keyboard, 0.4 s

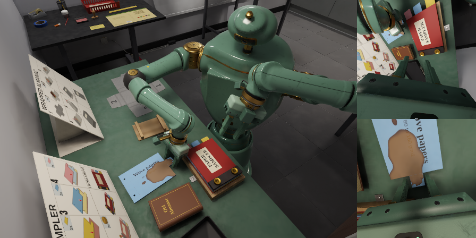R -35 759 467, -22 96 -16, -60 0 80, 44. L 163 538 431, -36 91 -22, 93 34 -11, 40. Base. Camera 773, 0 74 68, 100 0 0

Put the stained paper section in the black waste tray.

R> d1 f3 s1 x21
